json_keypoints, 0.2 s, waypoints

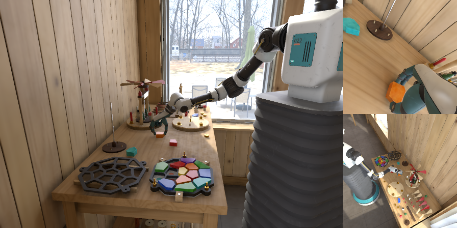R 395 -575 26, 0 0 -100, 87 -50 0, 45, tips 15 14 125, 24 72 126, 7 76 125, -10 41 66, -21 39 60. Base. Camera 789 525 489, -38 -88 -29, -92 39 0
{"arm": {"points": [394.5, -574.5, 146.5, 366.6, -558.5, 26.4, 423.2, -591.0, 26.6], "thumb": [14.8, 13.8, 124.7], "index": [24.0, 71.8, 125.9], "middle": [6.8, 76.3, 125.4], "ring": [-9.6, 40.7, 65.6], "little": [-21.1, 38.8, 59.7]}, "base": [0.0, 0.0, 0.000]}

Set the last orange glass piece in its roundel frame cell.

{"arm": {"points": [394.4, -574.5, 146.5, 373.9, -562.8, 26.4, 415.7, -586.8, 26.6], "thumb": [15.8, 25.8, 123.7], "index": [23.0, 68.8, 124.9], "middle": [5.8, 71.3, 124.4], "ring": [-9.6, 40.7, 64.6], "little": [-21.1, 38.8, 57.7]}, "base": [0.0, -0.1, 0.000]}
